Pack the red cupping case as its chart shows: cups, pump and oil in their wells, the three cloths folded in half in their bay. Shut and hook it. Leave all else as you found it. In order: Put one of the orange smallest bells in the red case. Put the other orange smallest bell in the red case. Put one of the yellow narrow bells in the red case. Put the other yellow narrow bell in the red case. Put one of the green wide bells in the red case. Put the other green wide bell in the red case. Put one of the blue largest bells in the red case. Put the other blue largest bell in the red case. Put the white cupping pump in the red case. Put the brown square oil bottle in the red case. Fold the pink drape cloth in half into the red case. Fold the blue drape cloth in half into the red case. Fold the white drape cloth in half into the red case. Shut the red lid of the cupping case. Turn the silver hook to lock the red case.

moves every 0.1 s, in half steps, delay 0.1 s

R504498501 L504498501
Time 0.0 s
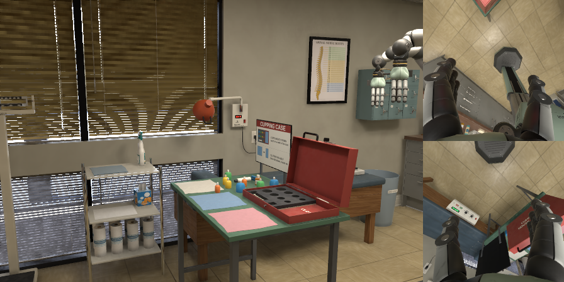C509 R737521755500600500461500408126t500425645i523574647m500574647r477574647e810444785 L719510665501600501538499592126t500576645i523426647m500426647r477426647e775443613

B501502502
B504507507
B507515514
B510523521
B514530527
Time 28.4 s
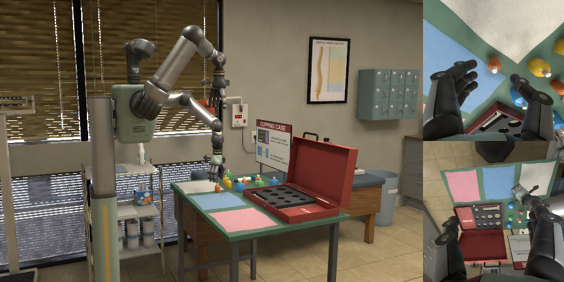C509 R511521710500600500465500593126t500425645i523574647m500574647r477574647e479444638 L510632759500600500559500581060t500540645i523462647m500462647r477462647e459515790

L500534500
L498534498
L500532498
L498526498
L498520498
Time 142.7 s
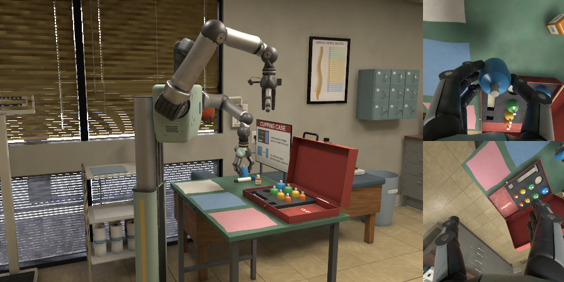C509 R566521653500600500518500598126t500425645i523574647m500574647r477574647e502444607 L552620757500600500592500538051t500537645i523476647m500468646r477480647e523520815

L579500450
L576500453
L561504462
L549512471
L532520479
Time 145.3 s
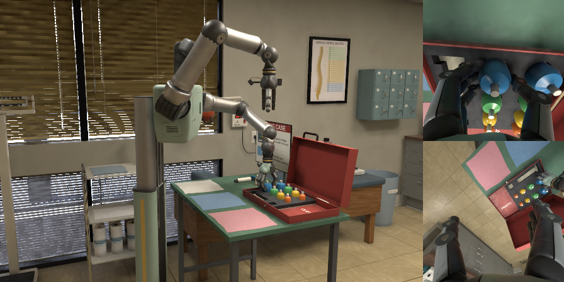C509 R566521653500600500518500598126t500425645i523574647m500574647r477574647e501444608 L581640741500600500592500538051t500537645i523476646m500468646r477480647e545530793

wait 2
L498498498
hold
Lt500492499i500505498m500504499r500504499
Lt500497500i500502500m500501500r500501500
Lt500501500i500499500m500499500r500499500
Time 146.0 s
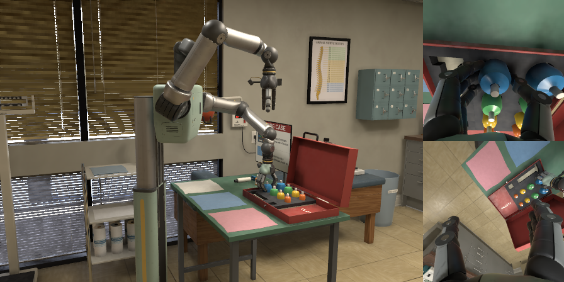C509 R566521653500600500518500598126t500425645i523574647m500574647r477574647e501444608 L581641741500600500592500538051t500537645i523476646m500468646r477480647e545530792

hold
Lt500501500i500499500m500499500r500499500
Lt500501500i500499500m500499500r500499500
Lt500503500i500497500m500497500r500497500
Lt500507500i500490500m500493500r500490500
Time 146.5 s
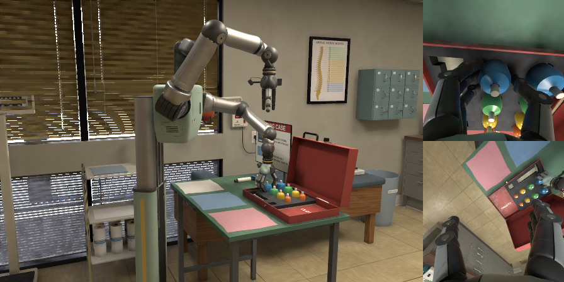C509 R566521653500600500518500598126t500425645i523574647m500574647r477574647e501444608 L581641741500600500592500538056t500539645i523473647m500466647r477478647e545530793

Li500487500r500487500
Lt500504500m500496500r500487500
Lt500501500m500499500r500490500
Lt500498500
hold
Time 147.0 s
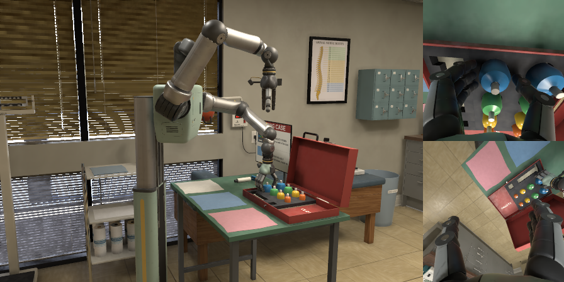C509 R566521653500600500518500598126t500425645i523574647m500574647r477574647e501444608 L581641741500600500592500538066t500544645i523461647m500460647r477463647e545530793

Lt500497500
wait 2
L498486498t500497500i500504500m500503500r500504500e505490495
L498472498t500495500i500505500m500505500r500505500
L498458498t500495500m500505500
L498446500t500499500i500501500m500501500r500501500
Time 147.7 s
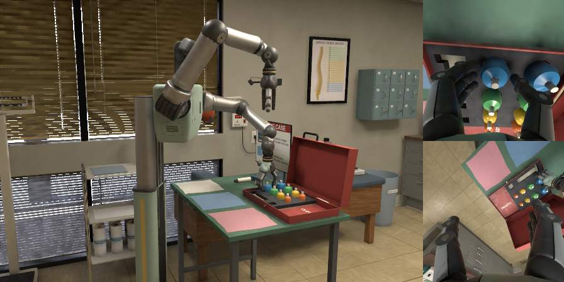C509 R566521653500600500518500598126t500425645i523574647m500574647r477574647e502444607 L581637741500600500593500538058t500539645i523464647m500463647r477464647e545528793

L498438500t500495500i500502500m500502500r500503500
L497438503502504500500t500499500i500501500r500501500
L494450511502508502500t500498500r500502500
L492462520500512502500r500500499
L487474534500520500500
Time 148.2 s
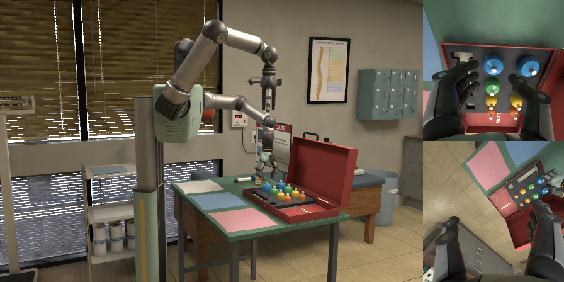C509 R566521653500600500518500598126t500425645i523574647m500574647r477574647e502444607 L580622743500600500594500534053t500536645i523466647m500466647r477466647e543522797

L482488547500528500500
L479494556500534500500
L478496558500536502500
L478496558502536502500
L480496558502536500500
